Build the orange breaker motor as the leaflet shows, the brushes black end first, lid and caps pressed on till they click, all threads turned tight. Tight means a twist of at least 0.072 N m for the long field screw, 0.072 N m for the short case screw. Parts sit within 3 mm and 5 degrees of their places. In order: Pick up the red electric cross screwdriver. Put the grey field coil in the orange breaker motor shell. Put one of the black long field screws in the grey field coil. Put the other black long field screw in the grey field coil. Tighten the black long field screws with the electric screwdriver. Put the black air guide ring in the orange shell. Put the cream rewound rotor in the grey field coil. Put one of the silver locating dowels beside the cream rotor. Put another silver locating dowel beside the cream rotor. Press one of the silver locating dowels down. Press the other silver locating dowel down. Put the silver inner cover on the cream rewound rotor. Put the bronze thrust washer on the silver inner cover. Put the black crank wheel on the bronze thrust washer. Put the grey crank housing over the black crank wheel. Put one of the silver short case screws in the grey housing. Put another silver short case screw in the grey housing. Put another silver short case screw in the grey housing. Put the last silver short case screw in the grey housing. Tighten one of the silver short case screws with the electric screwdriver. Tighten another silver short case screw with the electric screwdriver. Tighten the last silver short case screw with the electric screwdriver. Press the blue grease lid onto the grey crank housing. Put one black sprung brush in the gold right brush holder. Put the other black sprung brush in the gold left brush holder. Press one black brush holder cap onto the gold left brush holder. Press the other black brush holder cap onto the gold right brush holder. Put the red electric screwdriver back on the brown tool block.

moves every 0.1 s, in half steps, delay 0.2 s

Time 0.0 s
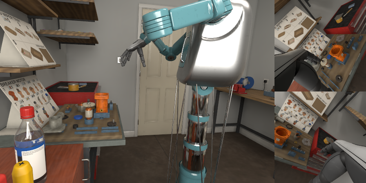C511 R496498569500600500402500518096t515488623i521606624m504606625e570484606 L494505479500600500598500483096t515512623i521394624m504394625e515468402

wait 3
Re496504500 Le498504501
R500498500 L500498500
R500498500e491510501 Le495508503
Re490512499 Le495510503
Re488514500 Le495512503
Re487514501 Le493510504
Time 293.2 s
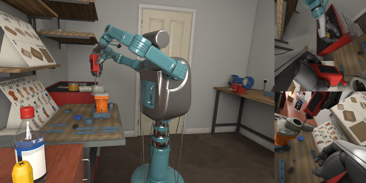C511 R423530566500600500435500424013t515533624i524561625m506561625e455497654 L430505520472592474569500427036t516480624i522429625m505429625e502482460

hold
hold
hold
L501506502
L500514504
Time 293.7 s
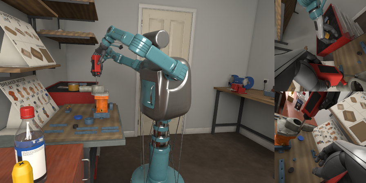C511 R423530566500600500435500424013t515533624i524561625m506561625e455497654 L432506521472592473569500427036t516480624i522429625m505429625e502481460

L499516503
L501514502
L500508500
L500508500
hold
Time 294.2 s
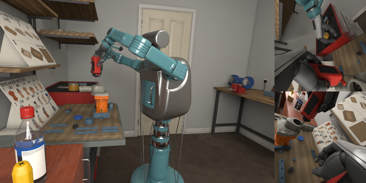C511 R423530566500600500435500424013t515533624i524561625m506561625e455497654 L432508522471592473569501427036t515480624i522429625m505429625e501483460

hold
Lt504474493i499518495
hold
L499508498
L499510498
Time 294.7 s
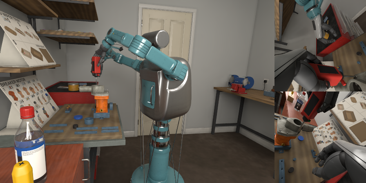C511 R423530566500600500435500424013t515533624i524561625m506561625e455497654 L432508522471592473569501427036t515480624i521429625m505429625e501483460

L499512498
hold
hold
L499512498t505474493
hold
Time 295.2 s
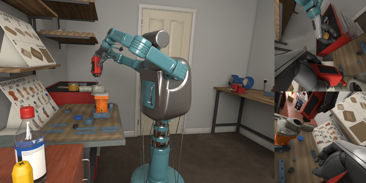C511 R423530566500600500435500424013t515533624i524561625m506561625e455497654 L432508522471592473569501427036t515480624i521429625m505429625e501483460

hold
hold
L498514497
hold
L499512498
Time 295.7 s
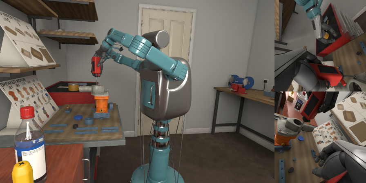C511 R423530566500600500435500424013t515533624i524561625m506561625e455497654 L432509522471592473569501427036t515480624i521429625m505429625e501483460

hold
hold
hold
L499512498
hold
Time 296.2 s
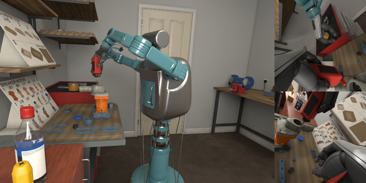C511 R423530566500600500435500424013t515533624i524561625m506561625e455497654 L432509522471592473569501427036t515480624i521429625m505429625e501483460

hold
hold
L499514498
hold
L499512498
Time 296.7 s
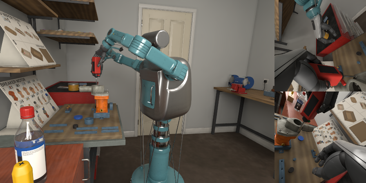C511 R423530566500600500435500424013t515533624i524561625m506561625e455497654 L432509522471592473569501427036t515480624i521429625m505429625e501483460

hold
hold
hold
hold
L499512498t505473493
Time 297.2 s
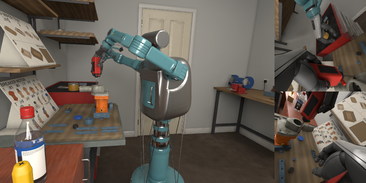C511 R423530566500600500435500424013t515533624i524561625m506561625e455497654 L432509522471592473569501427036t515480624i521429625m505429625e501483460

hold
hold
L498514497
hold
L499512498
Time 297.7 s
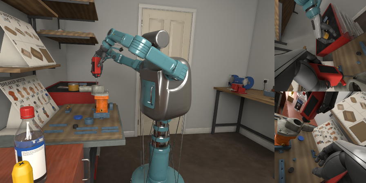C511 R423530566500600500435500424013t515533624i524561625m506561625e455497654 L432509522471592473569501427036t516480624i521429625m505429625e501483459

hold
hold
hold
L499512498
hold
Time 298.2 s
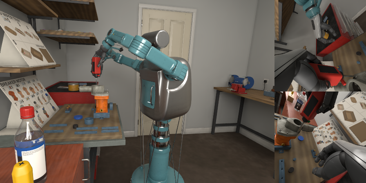C511 R423530566500600500435500424013t515533624i524561625m506561625e455497654 L432509522471592473569501427036t516480624i521429625m505429625e501483459

hold
L499514498
hold
hold
hold
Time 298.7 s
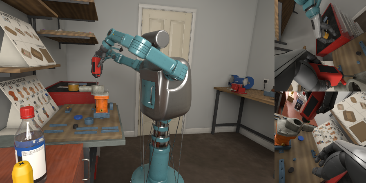C511 R423530566500600500435500424013t515533624i524561625m506561625e455497654 L432509522471592473569501428036t516480624i521429625m505429625e501483459

L497512499
hold
hold
Lt497473493m500504499
hold
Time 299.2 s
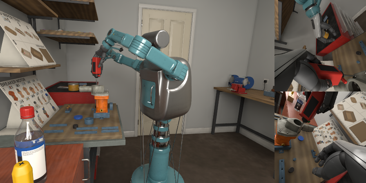C511 R423530566500600500435500424013t515533624i524561625m506561625e455497654 L432509521472592473570500428036t522480624i520428625m504431625e501483460

Lt490475493i501520494m500503499
hold
Lt488475493i501521494
hold
Lt487475493m501504499
L497512502
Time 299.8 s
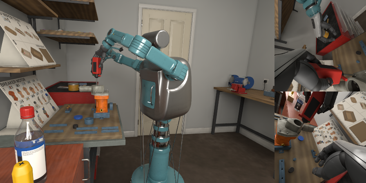C511 R423530566500600500435500424013t515533624i524561625m506561625e455497654 L432509521472592472571500429035t524478623i519427626m504431625e501483460

L497506502t486475493i502521494
L498500501
L497500502501494502500t485475493
L495500503501480502500t484475493
L496500505501472502500
L496500505501470502500
L498498504500470500500
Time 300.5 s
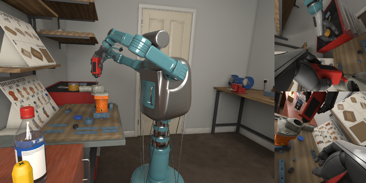C511 R423530566500600500435500424013t515533624i524561625m506561625e455497654 L432509521476592469578500438036t519479624i520427625m505430626e501480463

L497498502500470500500
L498498501500480500500
hold
hold
L502498499499494498500t499474493i500518495m500507498
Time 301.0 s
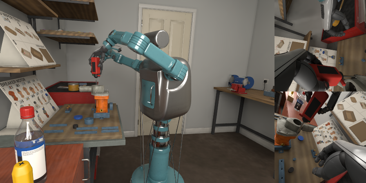C511 R423530566500600500435500424013t515533624i524561625m506561625e455497654 L431510522483592465591501459036t511480624i521429625m505428626e500478468

L500500500499486498500
hold
L503500501499496498500
Lt501474493i499517496
hold
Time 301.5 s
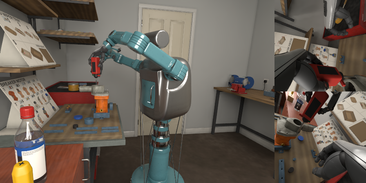C511 R423530566500600500435500424013t515533624i524561625m506561625e455497654 L431510522485592464594501465036t510480624i522429625m505428625e499477469

L502496499t503474493
L502482499
L507468500499504498500e509482506
L533470503499522498500e518486480
L559480504499542498500t505473493m499508498e527498448
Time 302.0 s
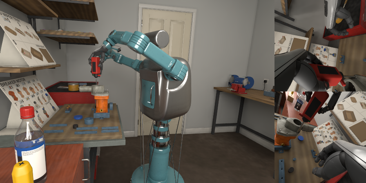C511 R423530566500600500435500424013t515533624i524561625m506561625e455497654 L431507521486592464594501465036t510480624i522430625m505428626e500475470

L572488502499552498500
L572492502500550500500
L555504506500538500500t506473493i498517495
L535514504500526500500
L515512502
